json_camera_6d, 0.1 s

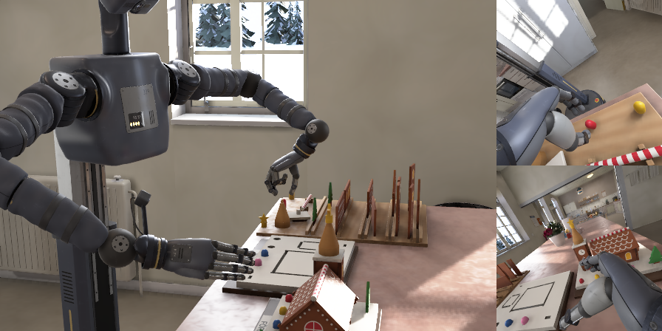R -45 185 1280, 58 27 77, 81 -9 -58, 96, tips 15 -12 123, 21 106 124, 4 106 125, -13 107 122, -28 104 102. L 111 82 2003, 1 98 22, 99 1 -12, 35, tips 15 -22 124, 24 -71 125, 7 -72 125, -10 -40 66, -21 -40 59. Base. Camera 1480, -2 -98 -22
{"right": {"position": [-0.045, 0.185, 1.280], "rotation": [0.090, -0.957, 0.275, 0.809, -0.091, -0.581], "gripper": 0.096, "thumb": [0.015, -0.012, 0.123], "index": [0.021, 0.106, 0.124], "middle": [0.004, 0.106, 0.125], "ring": [-0.013, 0.107, 0.122], "little": [-0.028, 0.104, 0.102]}, "left": {"position": [0.111, 0.082, 2.003], "rotation": [0.118, -0.216, 0.969, 0.993, 0.012, -0.118], "gripper": 0.035, "thumb": [0.015, -0.022, 0.124], "index": [0.024, -0.071, 0.125], "middle": [0.007, -0.072, 0.125], "ring": [-0.010, -0.040, 0.066], "little": [-0.021, -0.040, 0.059]}, "base": [0.000, 0.000, 0.000]}

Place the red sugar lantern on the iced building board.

{"right": {"position": [-0.045, 0.185, 1.280], "rotation": [0.089, -0.957, 0.275, 0.809, -0.092, -0.581], "gripper": 0.096, "thumb": [0.015, -0.012, 0.123], "index": [0.021, 0.106, 0.124], "middle": [0.004, 0.106, 0.125], "ring": [-0.013, 0.107, 0.122], "little": [-0.028, 0.104, 0.102]}, "left": {"position": [0.112, 0.085, 2.003], "rotation": [0.117, -0.217, 0.969, 0.993, 0.011, -0.118], "gripper": 0.034, "thumb": [0.015, -0.024, 0.124], "index": [0.024, -0.070, 0.125], "middle": [0.007, -0.070, 0.125], "ring": [-0.010, -0.040, 0.066], "little": [-0.021, -0.040, 0.059]}, "base": [0.000, 0.000, 0.000]}
